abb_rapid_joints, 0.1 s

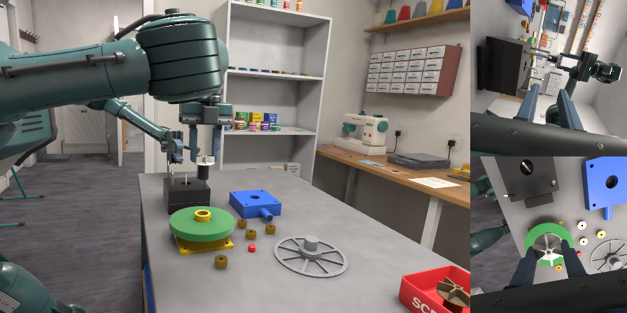R joints 103 34 -91 98 -78 96 -16, 454 -125 174, -1 -1 -100, 99 -15 -1, 38. L joints 88 47 -119 78 17 72 149, 479 126 125, -15 -99 1, 1 0 100, 30. Torso joints 365. Base. Camera 203 -714 323, 48 85 -22, 88 -48 6
T_ROB_R: MoveAbsJ [103.3,33.8,-90.7,98.2,-77.8,95.8,-16.4], vmax, fine, tool0;
T_ROB_R: g_MoveTo 37.9;
T_ROB_L: MoveAbsJ [88.1,47.0,-119.3,77.8,17.1,72.0,148.6], vmax, fine, tool0;
T_ROB_L: g_MoveTo 29.8;
Set_torso [365.3];
Set_base [0.0,0.0,0.0];

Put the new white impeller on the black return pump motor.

T_ROB_R: MoveAbsJ [103.9,23.6,-90.0,91.8,-76.8,95.6,-12.5], vmax, fine, tool0;
T_ROB_R: g_MoveTo 34.2;
T_ROB_L: MoveAbsJ [88.0,47.0,-119.3,77.8,17.1,72.0,148.5], vmax, fine, tool0;
Set_base [-0.1,-0.1,0.0];
